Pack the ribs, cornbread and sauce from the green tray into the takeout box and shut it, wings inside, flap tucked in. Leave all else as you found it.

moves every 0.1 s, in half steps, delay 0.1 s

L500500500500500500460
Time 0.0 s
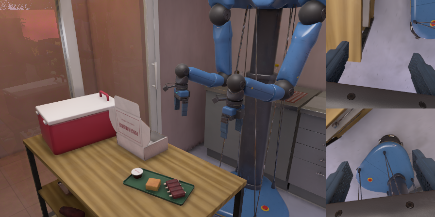C522 R524632575496600497470502595094e592596616 L575629500499600500577501563094e643591537

L506500493498504499460
L513502483496510501460
L529502467492522500500
L546500449486536498460
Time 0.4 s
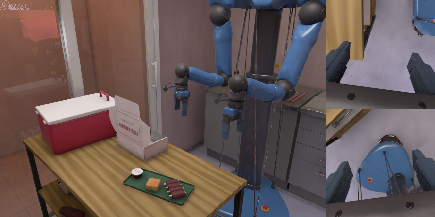C522 R524632575496600497470502595094e592596616 L578629496499600497583503556076e645592537

L559498436480544498460
L563496429478548496500
L565494428479548494500
L565492428479548492500
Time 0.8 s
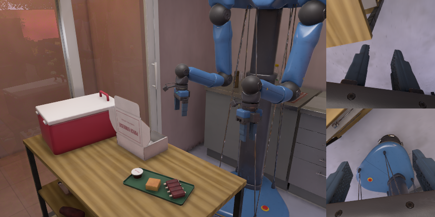C522 R524632575496600497470502595094e592596616 L592629481497598483597507523036e653594539

L562490431479548492500
L559490434481546492500
L547492447483536493500
L532494464487524494500
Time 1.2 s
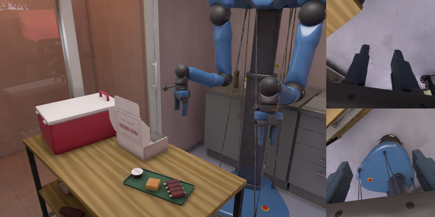C522 R524632574496600497470502595094e592596616 L604627467495595470599502490036e660596540

L516496482493514496500
hold
L500500500
hold
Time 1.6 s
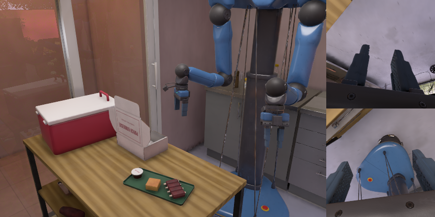C522 R524632575496600497470502595094e592596616 L606626465495594468599500483036e660596540

hold
B501499497
B503495487
B505490475
B507486462
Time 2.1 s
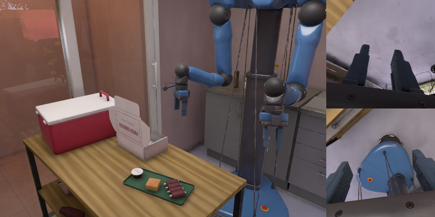C522 R523632577496600497472501596094e591596618 L602626465493595468598500481036e656596539

B509482452
B511478442
B512475436
B512473430
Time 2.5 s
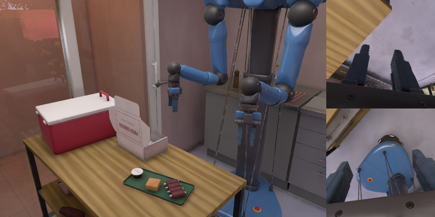C522 R511632596496600498488502599094e584596626 L571626473489595469594500466036e635596538

B512472427
B513471425
B513472426
B512473430
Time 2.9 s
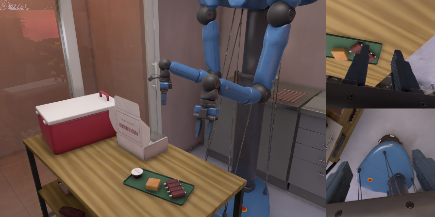C522 R500632627495600499510502599094e578596639 L531626493482595473584500445036e608596542

B511475436
L502498499 B510478442
B509482451
B507486462
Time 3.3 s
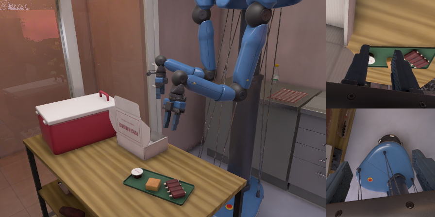C522 R496633654495600499529502596094e576596650 L501626517478595476572500430036e587596549

B505491474
B503495486
hold
hold
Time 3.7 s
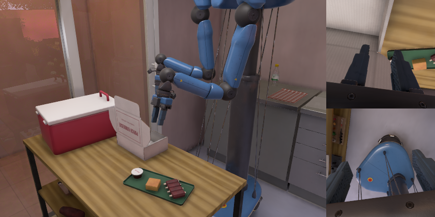C522 R497633664495600500536502593094e576596653 L492626527476595478567500426036e581596552

hold
hold
hold
hold
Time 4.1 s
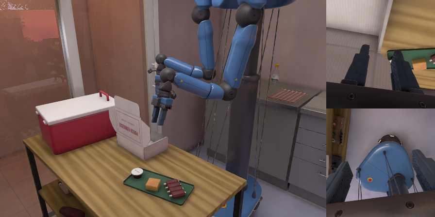C522 R497632663495600500535502593094e576596653 L493626526476595478567500426036e582596552

R500504500 L500504500
R500516500e500516500 L500516500e500516500
R501532498e500534500 L502532499e500534500
R500544500e500542500 L500544500e502542501
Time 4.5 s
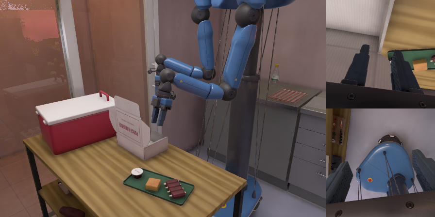C522 R497634664495600500536502593094e576597653 L492628527476594478567500426036e582597552

R500548500e502540499 L498548499e502540501
R500546500e502540499 L500546500e502540501
R500540500e500540500 L500540500e500540500
R502536501e500540500 L500534500e500540500
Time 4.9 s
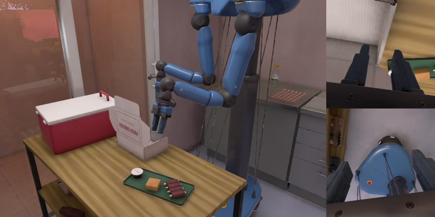C522 R497646663495600500536502593094e576609653 L492640526476595478567500426036e582608552

R502526501e498540501 L500526500e496540499
R500512500e496526501 L500512500e496524499
hold
hold
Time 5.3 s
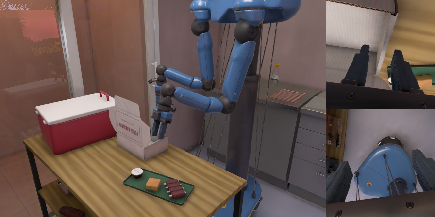C522 R497650663495600500536502593094e576614653 L492644526476594478567500426036e582614552

hold
hold
L501510496
L500522492
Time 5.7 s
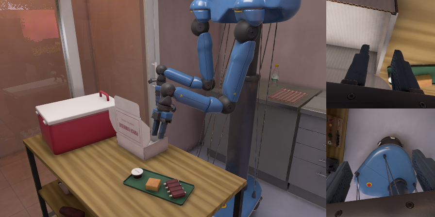C522 R497650664495600500536502593094e576614653 L492645526476594478567500426036e582614552

L500534487500498500500
L496542486
L493542488
L490536491500500500481
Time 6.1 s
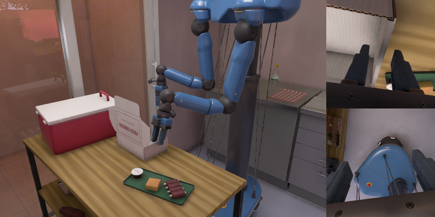C522 R497650663495600500536502593094e576614653 L492652524476595478568500426036e583614552

L492528493
L495520496
L499510498
hold
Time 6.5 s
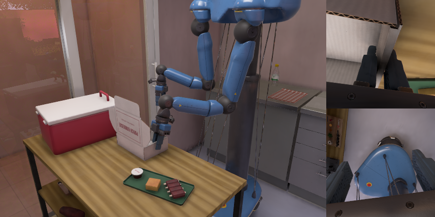C522 R497650663495600500536502593094e576614653 L490658522476595478568500426017e582614551

L500500500
hold
hold
hold
L500498500500500500497
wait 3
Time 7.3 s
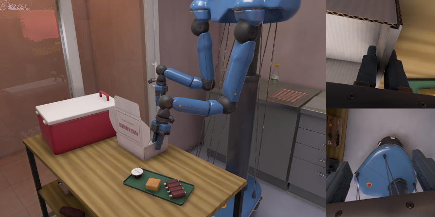C522 R497650663495600500536502593094e576614653 L490658522476595478567500426017e582614551

L500500500500500500497
hold
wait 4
L510498488
L522498475
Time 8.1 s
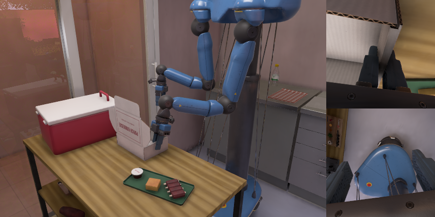C522 R497650664495600500536502593094e576614653 L491658521476595478567500426013e582614551

L539498459
L549498448
L543500454
L528500469500500500523
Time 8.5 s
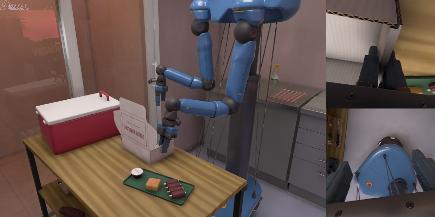C522 R497650663495600500536502593094e576614653 L500658512476595478567500426013e588615551

L515500486
L503500497
hold
hold
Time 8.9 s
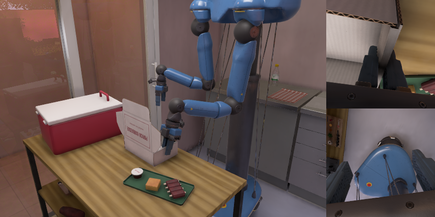C522 R497650664495600500536502593094e576614653 L502658510476595478567500426028e590615551

hold
hold
hold
L500482500
L502462499
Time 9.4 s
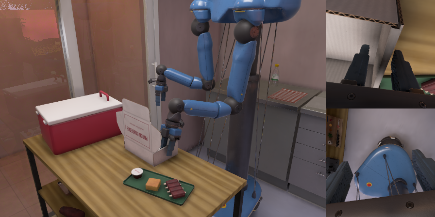C522 R497650663495600500536502593094e576614653 L502658510476595478567500426036e589615551

L509440490504494499500
L519428477511486499540
L536444450518472497540
L549470425526462497540
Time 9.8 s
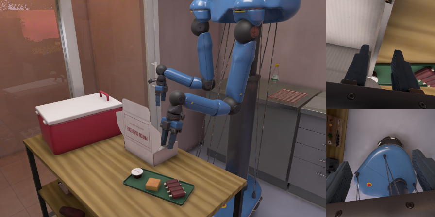C522 R497650664495600500536502593094e576614653 L505644506478596482573504432036e586614548

L552486411528458498540
L547496405526456495540
L535502402521452494537
L523506401517448492500
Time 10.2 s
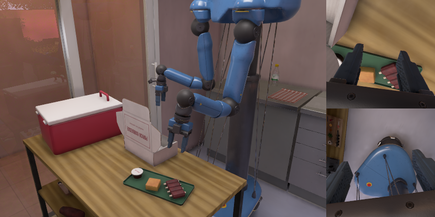C522 R497650663495600500536502593094e576614653 L515642489483598494589513456060e582612540

L507512400509444490500
L492520402502440486500
L473528415492440485500
L462532430484446485500
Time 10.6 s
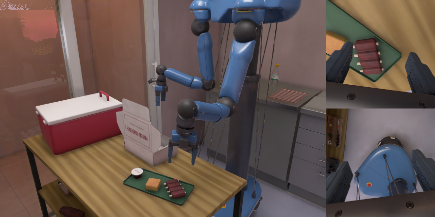C522 R497650663495600500536502593094e576614653 L517645467492600498600508499083e573606526

L466532454485462487500
L478528475488480492500
L488516490
hold
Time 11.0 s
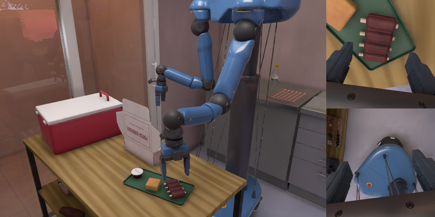C522 R497650663495600500536502593094e576614653 L510652455504599488596499529083e564600519

L500500500498500501500
hold
L499502502
L496514499
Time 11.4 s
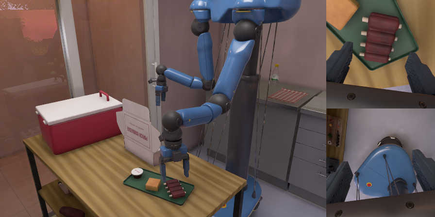C522 R497650663495600500536502593094e576614653 L510652455504599486596500529083e564601520

L495530496
L497544495
L500548494500500500485
L502540494
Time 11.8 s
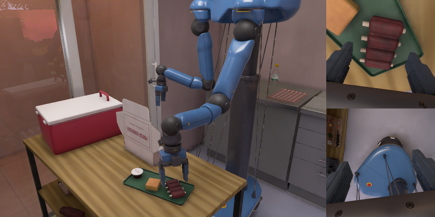C522 R497650664495600500536502593094e576614653 L510660454504599487596500529083e563600519

L501528496
L501514498
hold
hold
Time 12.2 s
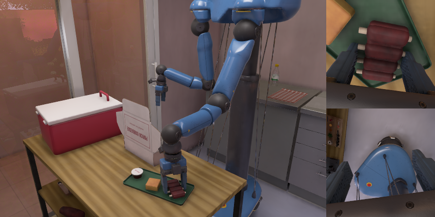C522 R497650663495600500536502593094e576614653 L510665453504599486596500529068e563599518

hold
hold
L500500500500500500497
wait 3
L500498500500500500497
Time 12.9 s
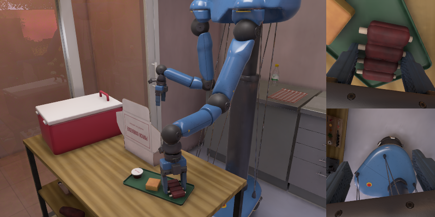C522 R497650663495600500536502593094e576614653 L510665454504599486596500529064e563600518

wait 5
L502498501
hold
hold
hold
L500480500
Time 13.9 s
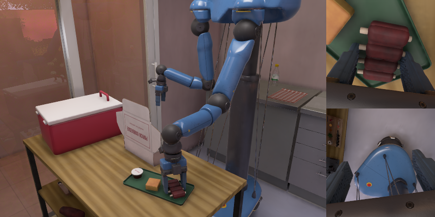C522 R497650663495600500536502593094e576614653 L510665454504599486596500529063e563600518

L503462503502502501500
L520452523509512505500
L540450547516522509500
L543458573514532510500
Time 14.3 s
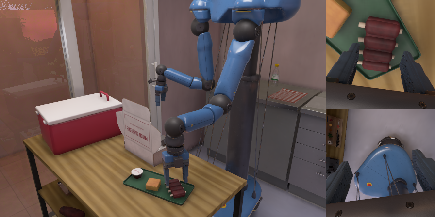C522 R497650663495600500536502593094e576614653 L514656459499600492598502520064e569603522

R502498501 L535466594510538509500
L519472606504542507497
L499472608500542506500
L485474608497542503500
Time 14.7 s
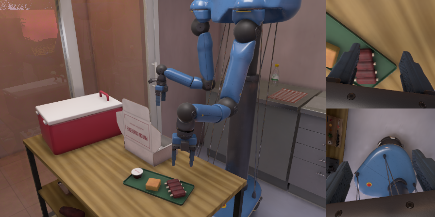C522 R497650663495600500536502593094e576614653 L518649477492600497600508494062e577610532

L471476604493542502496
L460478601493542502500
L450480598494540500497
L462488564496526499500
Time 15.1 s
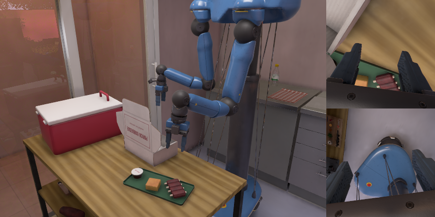C522 R497650664495600500536502593094e576614653 L511644500489599494593508463055e581613543

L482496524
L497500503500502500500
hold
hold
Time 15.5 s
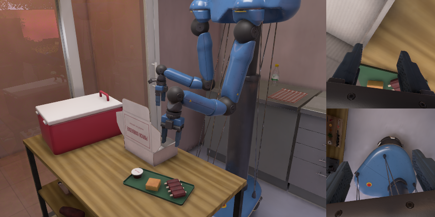C522 R497650663495600500536502593094e576614653 L508643505489599494589507456055e580613545

L506500487500494500527
L513502470500488500500
L527502450501482498500
L544502430501478498500
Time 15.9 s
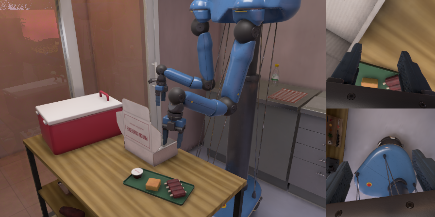C522 R497650664495600500536502593094e576614653 L510643501490599493592507461065e580613544

L549502419500476500500
L547502414502474501500
L532500407503472497500
L516502405504470495500
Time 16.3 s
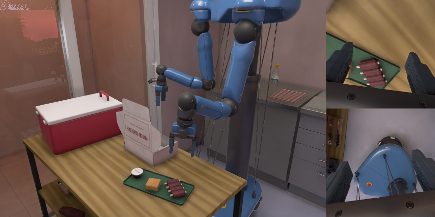C522 R497650664495600500536502593094e576614653 L521644480492599493598506483082e580611536

L493504404502466494500
L475510409498462493500
L458520425494456492500
L449530445490456493500
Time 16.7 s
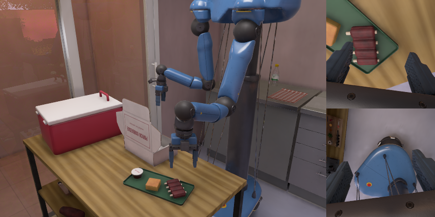C522 R497650663495600500536502593094e576614653 L516646460500600492599501512082e569604523

L461532470489468495500
L481528488492484498500
L495516496
hold
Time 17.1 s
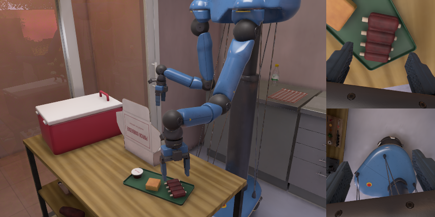C522 R497650664495600500536502593094e576614653 L511652456504599487596500527082e565601520

hold
hold
hold
hold
L498500501
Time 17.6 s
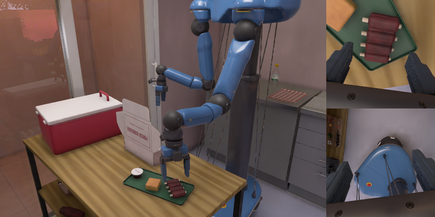C522 R497650663495600500536502593094e576614653 L511652456504599487596500527082e565601520

hold
hold
hold
L498516499
L497532497
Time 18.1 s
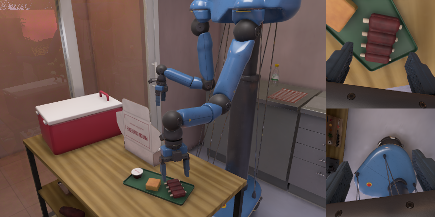C522 R497650663495600500536502593094e576614653 L510653456504599487596500527082e565601520

L497544495
L498548493500498500485
L500540494
L501528496
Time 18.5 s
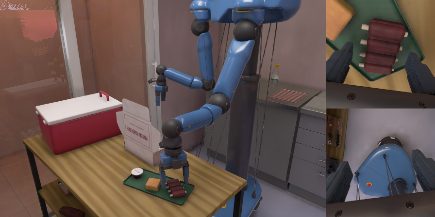C522 R497650663495600500536502593094e576614653 L510663455504599487596499528082e564600519

L501514498
hold
hold
hold
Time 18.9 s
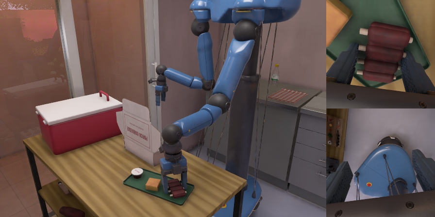C522 R497650664495600500536502593094e576614653 L510665454504599487596500528067e564600519

hold
L500498500499502502497
hold
L502500501498500499500
hold
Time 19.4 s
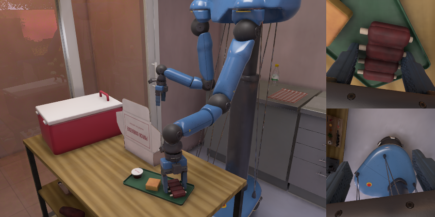C522 R497650663495600500536502593094e576614653 L510665454503599486596500527067e564600519

L500500500
L500500500500500500497
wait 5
L502500499
hold
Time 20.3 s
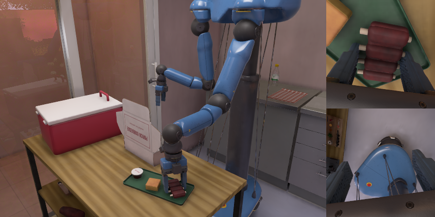C522 R497650664495600500536502593094e576614653 L510665454504599486596500527063e564600519

hold
L500500500
hold
L500492500
L500476500
L511462514506508502500
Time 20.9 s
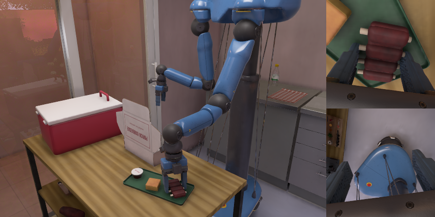C522 R497650663495600500536502593094e576614653 L510664454504599486596500527063e564600519

L530456538513522504500
L541458564515532505500
L542462583512536508500
L530466595506538508500
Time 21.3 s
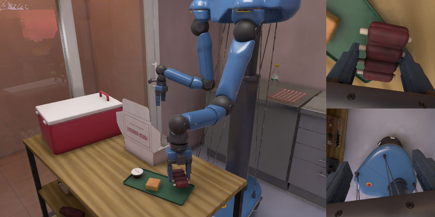C522 R497650663495600500536502593094e576614653 L517655464499600494600502510063e573607527

L514466600500540506500
L494466603496540505500
L478468602497538503500
L465472598495538503500
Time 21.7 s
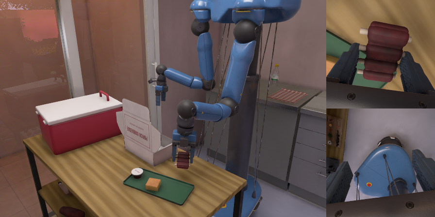C522 R497650664495600500536502593094e576614653 L518648486492600495598507480063e581612540

L454476593493538502500
L442482589494536500500
L433486584494536498500
L426490580494534498500
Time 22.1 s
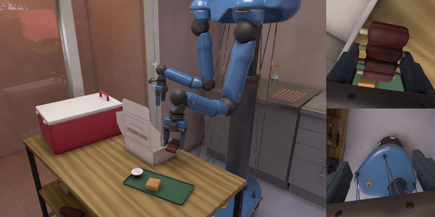C522 R497650663495600500536502593094e576614653 L507643506490599493588506453063e579613545

L421496575494534498500
L421502570496532499500
L420506566496528499500
L432510553496522499500
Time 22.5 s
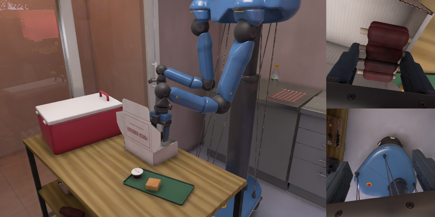C522 R497650663495600500536502593094e576614653 L490643522490599491574502433063e568610547

L456512537498514499500
L477510520500508500500
hold
hold
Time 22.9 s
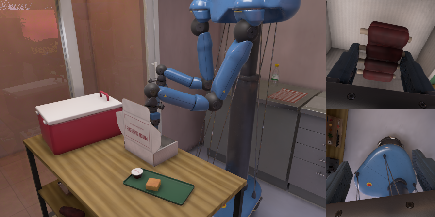C522 R497650664495600500536502593094e576614653 L481646529490599490567499426063e564608548

L501498498
hold
L500506500
L500518500
